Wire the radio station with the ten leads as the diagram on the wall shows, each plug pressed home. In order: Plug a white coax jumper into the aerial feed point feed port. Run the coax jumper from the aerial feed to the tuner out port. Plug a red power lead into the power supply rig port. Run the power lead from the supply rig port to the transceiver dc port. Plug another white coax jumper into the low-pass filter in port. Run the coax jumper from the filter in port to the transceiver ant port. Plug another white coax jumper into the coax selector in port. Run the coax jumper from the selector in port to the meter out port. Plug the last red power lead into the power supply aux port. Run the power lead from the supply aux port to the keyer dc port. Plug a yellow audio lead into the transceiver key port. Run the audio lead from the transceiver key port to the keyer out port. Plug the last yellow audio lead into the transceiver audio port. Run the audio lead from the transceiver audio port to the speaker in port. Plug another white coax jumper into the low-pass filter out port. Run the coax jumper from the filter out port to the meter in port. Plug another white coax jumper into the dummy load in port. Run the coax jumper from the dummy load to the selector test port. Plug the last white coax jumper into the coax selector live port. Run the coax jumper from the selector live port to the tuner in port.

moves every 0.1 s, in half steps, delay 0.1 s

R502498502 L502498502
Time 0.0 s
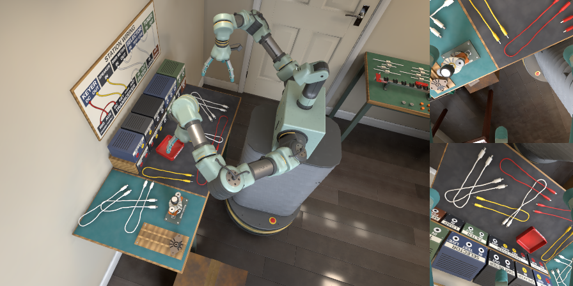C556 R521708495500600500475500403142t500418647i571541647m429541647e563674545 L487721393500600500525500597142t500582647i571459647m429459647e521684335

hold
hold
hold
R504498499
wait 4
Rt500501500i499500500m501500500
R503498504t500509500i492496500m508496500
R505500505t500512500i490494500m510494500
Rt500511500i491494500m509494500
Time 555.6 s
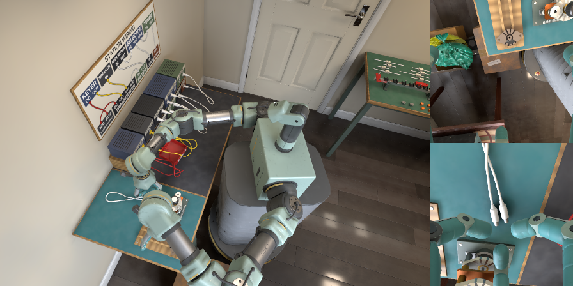C556 R441773369499600500565501576024t500480632i518510633m482510633e481722427 L472720306500600500497500600142t500582647i571459647m429459647e521683261

R503498501500500500500
hold
R502504504500494500500
R501526506500474500500
R498554510502452499500e506546495
R497582513502430499500e510568493
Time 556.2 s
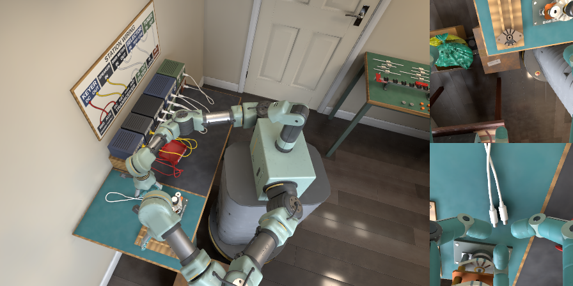C556 R441779369500600500551500586024t500480632i518510633m482510633e482725427 L472720306500600500497500600142t500582647i571459647m429459647e521683261

R496590513500424500500e510570493
R497582513500436500500e512566494
R500562509500456500500
R503544505500476500500
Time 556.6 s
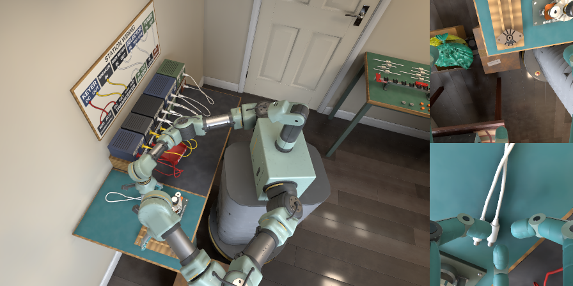C556 R440793371500600501518499598024t500480632i518510633m482510633e483736427 L472720306500600500497500600142t500582647i571459647m429459647e521683261

R502532504
R503524505498500501500
R504516507498506501500
R507510510498514501500
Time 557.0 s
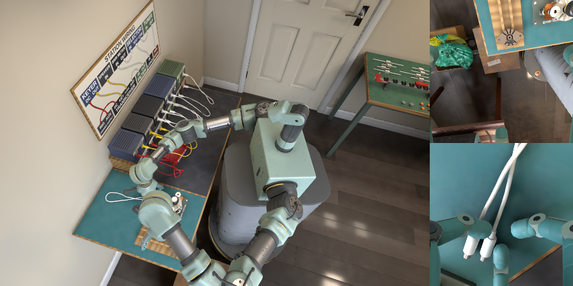C556 R440797371500600500516500599024t500480632i518510633m482510633e484739427 L472720306500600500497500600142t500582647i571459647m429459647e521683261

R509506513500524500500
R513502516500532500500
R515500517500536500500
R513500516500534500500
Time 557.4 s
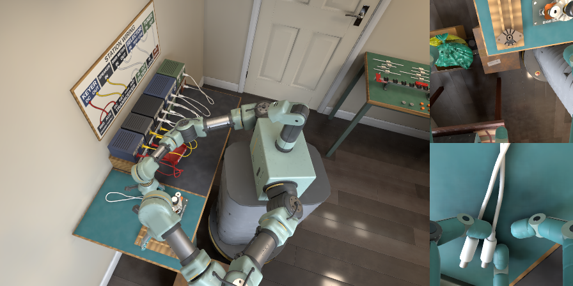C556 R442798373500600500532500595025t500480632i518510633m482510633e484740430 L472720306500600500497500600142t500582647i571459647m429459647e521683261

R511500512500528500500
hold
Rt500501501
R504500503
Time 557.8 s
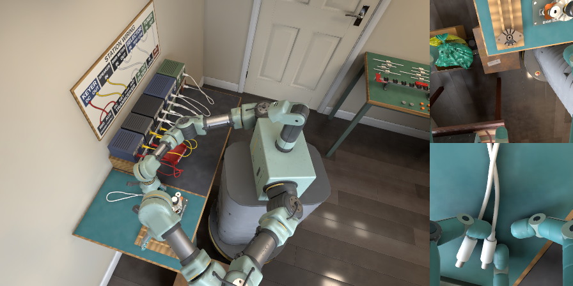C556 R443798375500600500543500590025t500479632i518510633m482510633e484740432 L472720306500600500497500600142t500582647i571459647m429459647e521683261

hold
hold
Rt500501500
hold
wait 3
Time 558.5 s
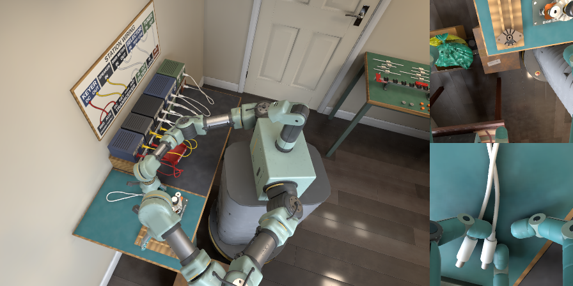C556 R443798375500600499544500590024t500480633i518510633m482510633e484740432 L472720306500600500497500600142t500582647i571459647m429459647e521683261

hold
hold
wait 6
R505500502502488499500
R507502501502474499500t500501499
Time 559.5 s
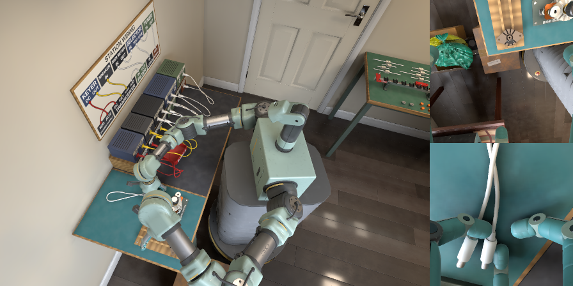C556 R443798375500600500543500590024t500480633i518510633m482510633e484740432 L472720306500600500497500600142t500582647i571459647m429459647e521683261

R508502498502462499500
R510504497500460500500
R509502495500472500500
R508502498500484500500t500500501
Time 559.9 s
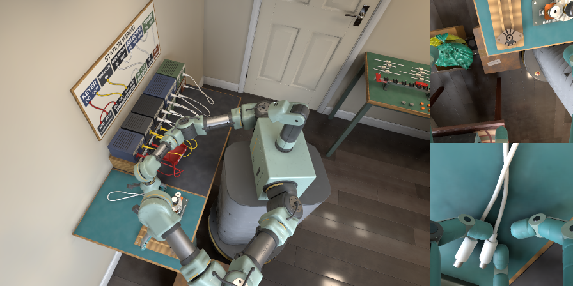C556 R443798374500600500525500597023t500481631i518510632m483510632e484741432 L472720306500600500497500600142t500582647i571459647m429459647e521683261

Ri499500500
R504502500t500499502
Rt500498502m500501501
Ri500500501
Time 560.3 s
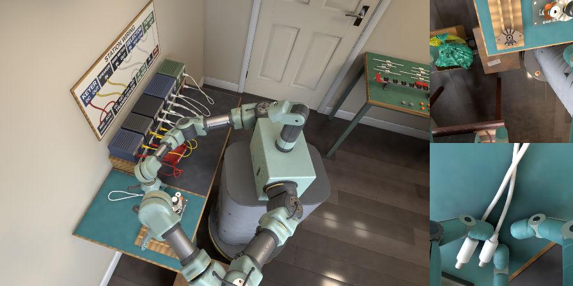C556 R444798374500600500522500598022t500482632i517510632m483510632e484741432 L472720306500600500497500600142t500582647i571459647m429459647e521683261

hold
Rt500497502m499501501
hold
Rt500497502
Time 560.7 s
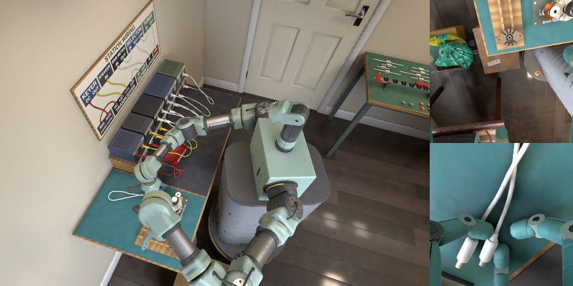C556 R444798374500600500522500598022t500481632i517510632m483510632e484741432 L472720306500600500497500600142t500582647i571459647m429459647e521683261

Rt500497502
hold
Rt500497502
hold
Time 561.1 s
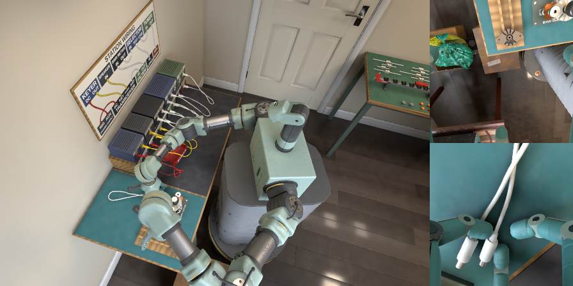C556 R444798374500600500522500598023t500481632i517510632m483510632e484741432 L472720306500600500497500600142t500582647i571459647m429459647e521683261

Rt500496502
Ri501500501
hold
Rm498501501
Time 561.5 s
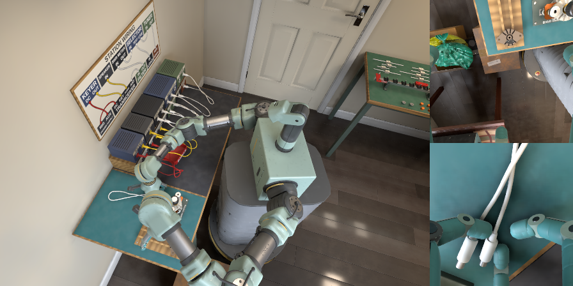C556 R444798374500600500522500598023t500480632i517510633m483510632e484741432 L472720306500600500497500600142t500582647i571459647m429459647e521683261

R506502499t500497502
R508502498
hold
Rt500498502m499501501
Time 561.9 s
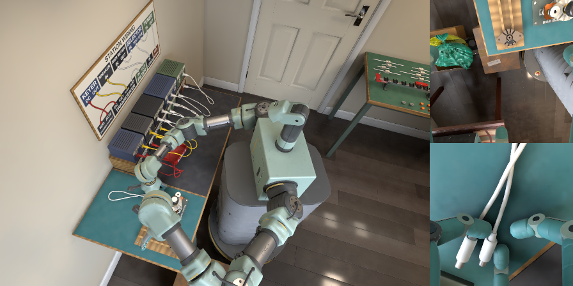C556 R444798374500600500522500598025t500479633i518510633m482510633e484741432 L472720306500600500497500600142t500582647i571459647m429459647e521683261

hold
hold
Rt500499502i500501500
hold
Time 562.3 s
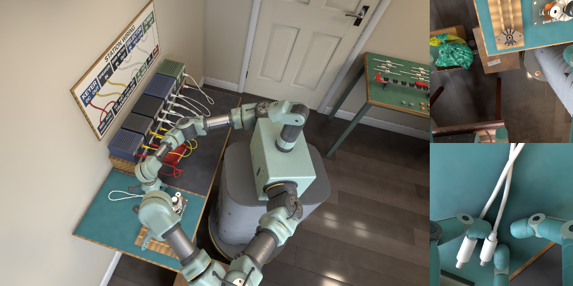C556 R444798374500600500522500598025t500479633i518510633m482511633e484741432 L472720306500600500497500600142t500582647i571459647m429459647e521683261

Rt500505500i495498500m504497500
hold
Rt500505500i495497500m505497500
Rt500504500i495497500m505497500
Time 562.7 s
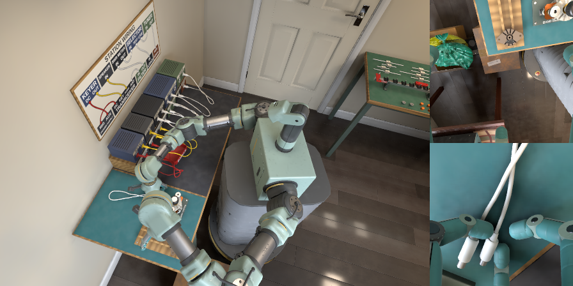C556 R444798374500600500521500598016t500483633i513508633m486509633e484741432 L472720306500600500497500600142t500582647i571459647m429459647e521683261

Rt500499500i496497500m505497500
Ri495497500m500499500
Ri495497500
Ri495497500
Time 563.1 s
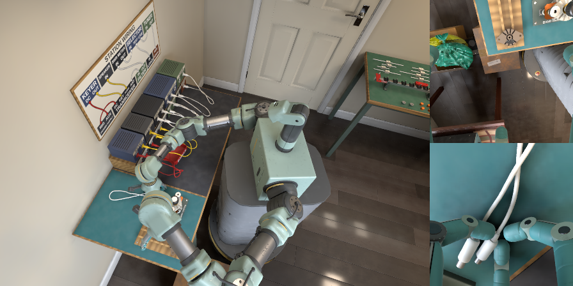C556 R444798374500600500521500598010t500483632i508505633m488507633e484741432 L472720306500600500497500600142t500582647i571459647m429459647e521683261

Ri496497500
Ri496497500
Ri496498500
Rt500502500i498499499m502499499
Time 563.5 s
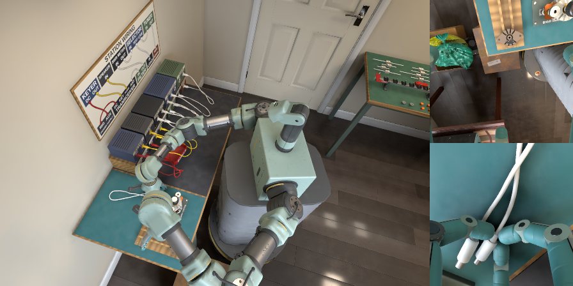C556 R444798374500600500521500598008t500483632i504502633m488507633e484741432 L472720306500600500497500600142t500582647i571459647m429459647e521683261

Rt500506497i494497494m508496495
Rt500510495i490494490m512493491
R503500501t500511494i488493489m513493491
R504492503
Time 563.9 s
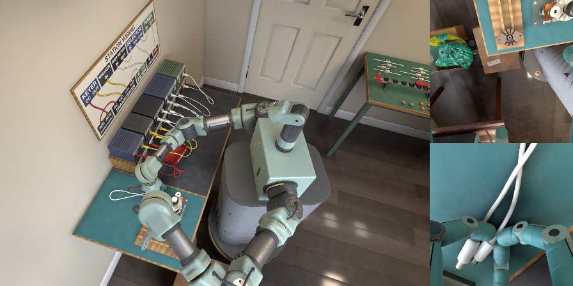C556 R444798374500600500521500598002t500485631i502502631m492505630e484741432 L472721306500600500497500600142t500582647i571459647m429459647e521683261

R504484503
R504472503m510494492
R503462501t500507497i491494493m508495495
R503454501t500506497i492494494m507496496
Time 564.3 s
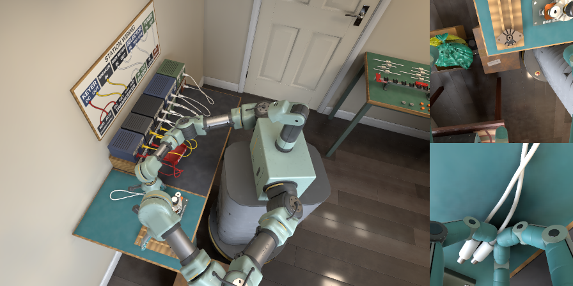C556 R445796374500600500521500598002t500486631i502502631m492505630e484739432 L472720306500600500497500600142t500582647i571459647m429459647e521683261

R503456501
R501468502t500507496i491494493m508495495
hold
hold
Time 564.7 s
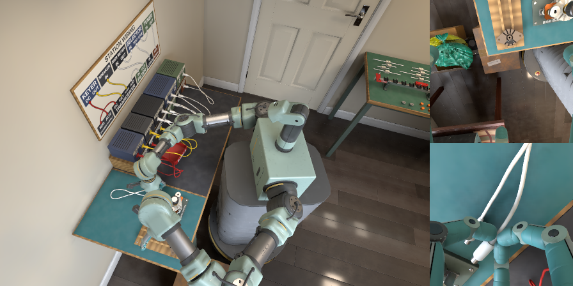C556 R445790374500600500521499598002t500486632i502502632m492505631e483736433 L472720306500600500497500600142t500582647i571459647m429459647e521683261

R503496501m508495494
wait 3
R504496503
R503496505
hold
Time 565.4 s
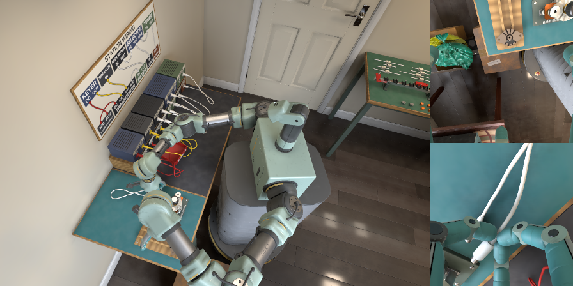C556 R445790374500600500521500598002t500486632i502502632m492505631e483735433 L472720306500600500497500600142t500582647i571459647m429459647e521683261

hold
hold
R504486503
R503470501498502501500t500511493i487492488m512493490
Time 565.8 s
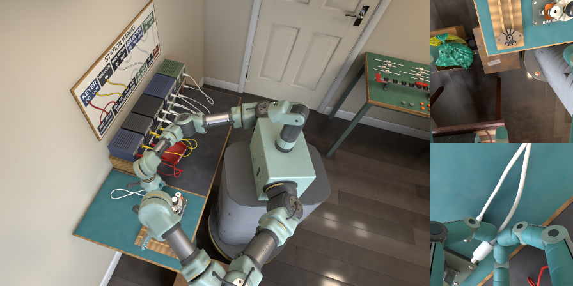C556 R445789374500600500521500598002t500486632i502502632m492505631e483735433 L472720306500600500497500600142t500582647i571459647m429459647e521683261

R501446502499508503500t500512492i485491486m514492488
R498426501500518504500
R493412499501536506500t500512492i485490486
R486406498502558508500
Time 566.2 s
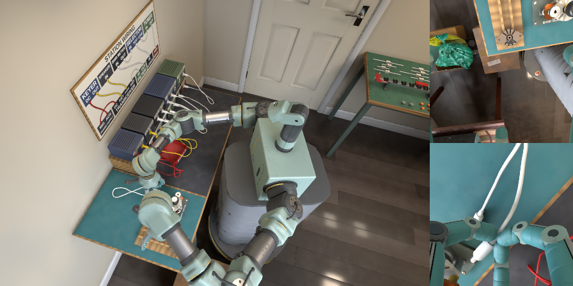C556 R444779374498600500530500595001t500486632i502502632m492505631e482727434 L472720306500600500497500600142t500582647i571459647m429459647e521683261

R479408495500582513500
R477414494500598518500m514492488
R474420493496608522500t500513492i484490485m515491488
R474422493493612521500t500514490i482489482m517490485
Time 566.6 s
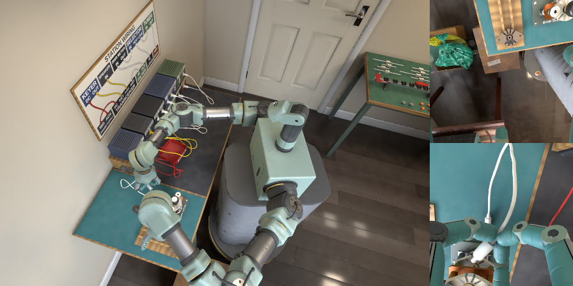C556 R439763372488599504579507561001t500487632i502502632m492505631e481713431 L472720306500600500497500600142t500582647i571459647m429459647e521683261

R472422494489614523500t500516489i480488480m519489483
R471422492486612525500t500517488i479487478m519488481
R471422492484612526500
R471424492480612528500
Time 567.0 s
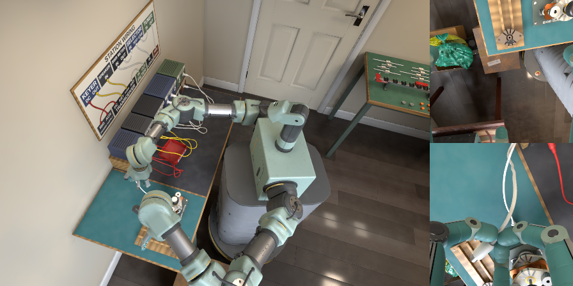C556 R433750371478597507597522498001t500487632i502502632m492505631e483700428 L472720306500600500497500600142t500582647i571459647m429459647e521683261

R472422494476610528500
R474424493474610529500
R472422494471608531500
R474422493469606531500e527442460
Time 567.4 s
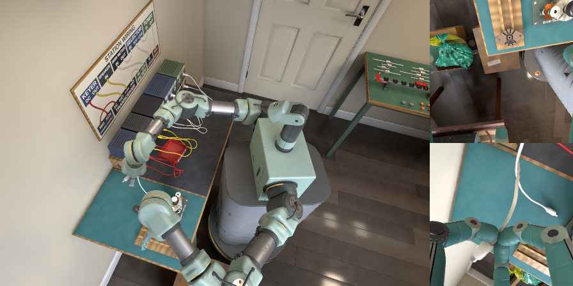C556 R428738370469594510576532443000t500487632i502502632m492505631e486689422 L472720306500600500497500600142t500582647i571459647m429459647e521683261

R482412496468600534500e530436467
R496400497468592539500
R520380503471578544500
R539364507474566547500
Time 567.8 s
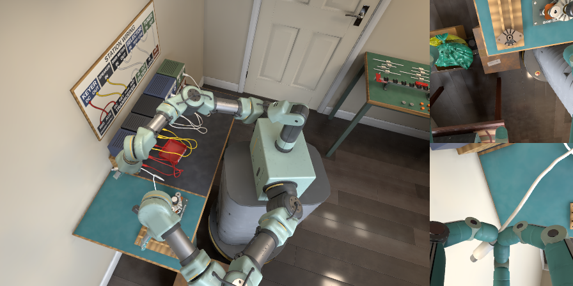C556 R426722369455588515526529408000t500487632i502502632m493505631e492675419 L472720306500600500497500600142t500582647i571459647m429459647e521683261

R558344513479554551500
R571334516480546553500
R577332519482538554500m519489481
R574336523485530550500
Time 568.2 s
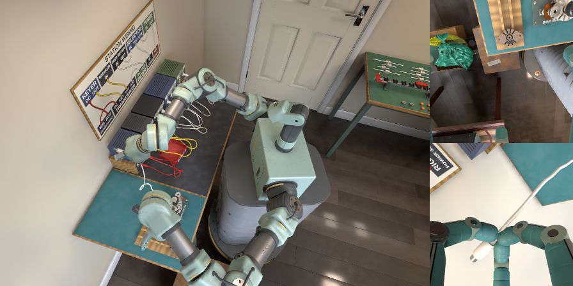C556 R438691371433571521488518402000t500487632i502502632m493505631e506655423 L472720306500600500497500600142t500582647i571459647m429459647e521683261

R565346532491522545500e593414511
R556358539495514538500
R548372550500508531500t500513491i482489483m516491486
R544386556504504525500t500512492i484490485m514492488
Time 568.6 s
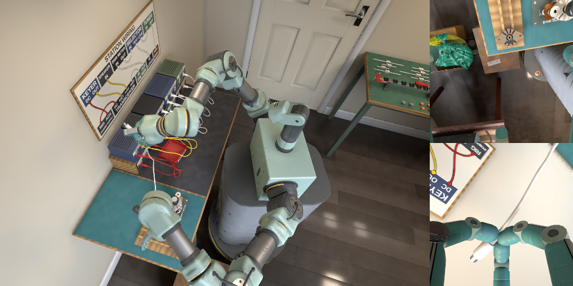C556 R446669377421556525477511403000t500487632i502502632m493505631e521641427 L472720306500600500497500600142t500582647i571459647m429459647e521684261

R548408568505502520500
R553430578504500516500
R561456595504500512500
R567476605502500508500
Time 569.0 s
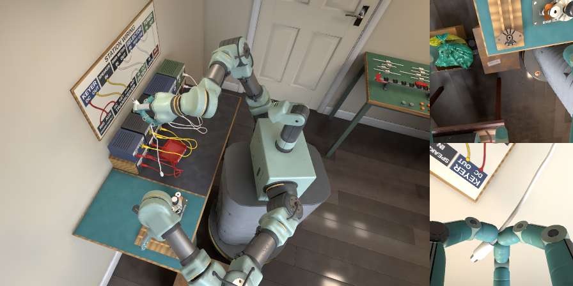C556 R455655391415546527476511404001t500487632i502502632m493505632e531635439 L472720306500600500497500600142t500582647i571459647m429459647e521683261

R572490611503502505500e539496613
R574496615503502505500t500514491i482489483m516490486e526510619
R574498615503500505500t500515489i480488480m518489483e518522621
R574498615503500505500t500517488i478487478m519488481e518532621
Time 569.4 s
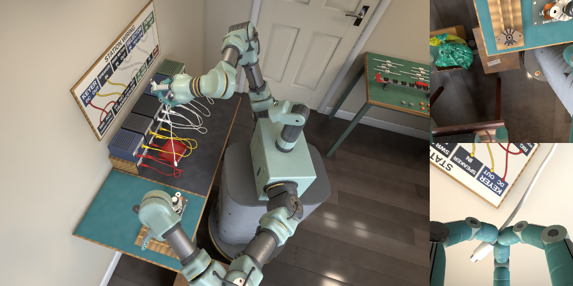C556 R467655411414543527475511404000t500487632i503502632m493505632e538635459 L472720306500600500497500600142t500582647i571459647m429459647e521683261

R574498615501500506500i478487477e521538617
R574498615501502506500e527544612
R574498615e539546608
R574498615503502505500e540552605
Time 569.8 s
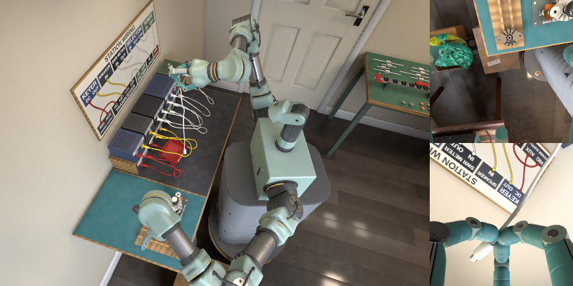C556 R478655428412540528475511404000t500487632i503502632m493505632e543642480 L472720306500600500497500600142t500582647i571459647m429459647e521684261

R573498613e545558603
R573498613503500505500e552562599
R573500613503500505500e561568595
R575500612503502505500e561574590
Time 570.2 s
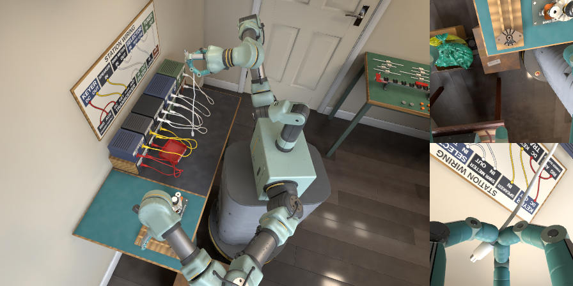C556 R492655450411536528475512404000t500488632i503502632m493505632e553653497 L472720306500600500497500600142t500582647i571459647m429459647e521683261

R575500612503502505500e549584583
R575500612e539592577
R571504610502500504500e532596571
R568514604502500504500e528600564
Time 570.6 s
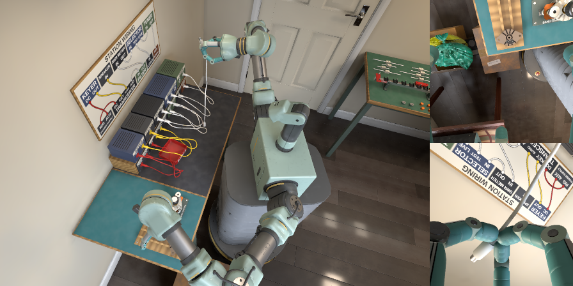C556 R504655469410533528474512404000t500488632i503502632m493505632e561668511 L472720307500600500497500600142t500582647i571459647m429459647e521684261

R561534595502502504500e525604559
R556554584502502504500e522610552
R543580572500502500500
R528598564498500496500m519488481
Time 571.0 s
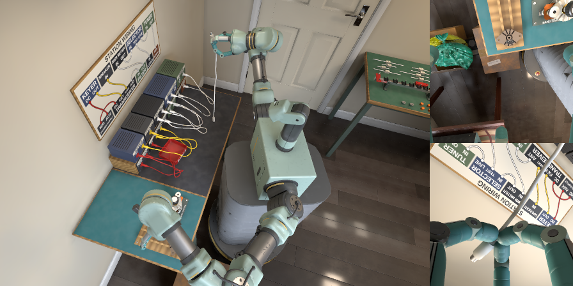C556 R512664482409531529474512404000t500488632i503502632m493505632e565687521 L472720307500600500497500600142t500582647i571459647m429459647e521684261

R503614559496500488500
R481624556495500480500
R456634554492502471500t500514490i481489482m516490485
R439642553488502463500t500512492i483490485m514491488e535602507 Le498502501
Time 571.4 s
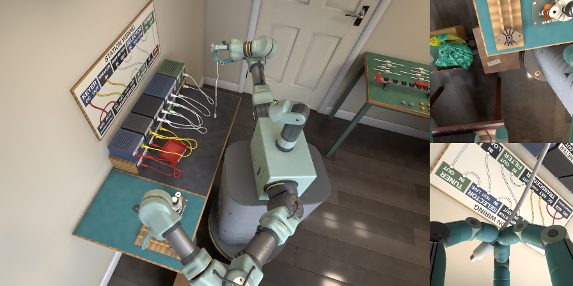C556 R510685493413541528475512404000t500487632i503502632m493505632e568709526 L472720307500600500497500600142t500582647i571459647m429459647e521684261

R430650551486500458500
R430658551485500454500t500514490i481489482m516490485
R438672549484500450500t500516488i479488479m518489482
R448672540485500447500t500517487i478487477m520488480e519536497
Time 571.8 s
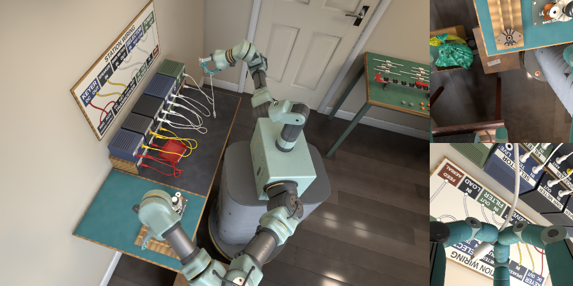C556 R498712501427564523477510403000t500487632i503502633m493505632e575722526 L472720307500600500497500600142t500582647i571459647m429459647e521684261

R456676533483500444500e506522499
R460678531483500444500e490504498
R460676531481500445500e478492500
R455668531483502448500
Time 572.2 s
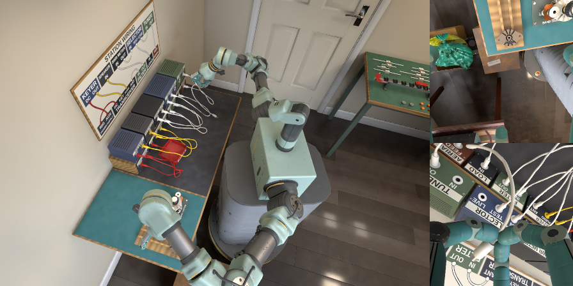C556 R491744507452586515480506402000t500488632i503502633m493505632e576725526 L472720307500600500497500600142t500582647i571459647m429459647e521684261

R446648532487500457500
R438624532490500467500
R433588527495500480500
R436556524497500490500
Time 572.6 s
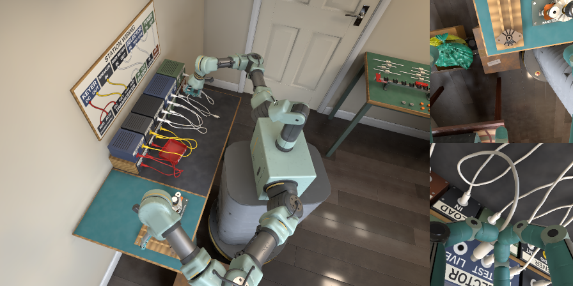C556 R481769513473596509481504402000t500488632i503502633m493504632e566718526 L472720307500600500497500600142t500582647i571459647m429459647e521684261

R449528515
R466512508
R484502504t500516489i479487479m518489482
R494498501t500512492i483490485m514491487
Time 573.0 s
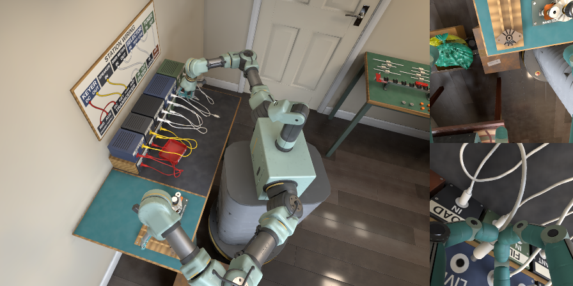C556 R475772515474596508481504402000t500488632i503502633m493504632e559715525 L472720307500600500497500600142t500582647i571459647m429459647e521684261

hold
hold
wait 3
R503496496
R504494494
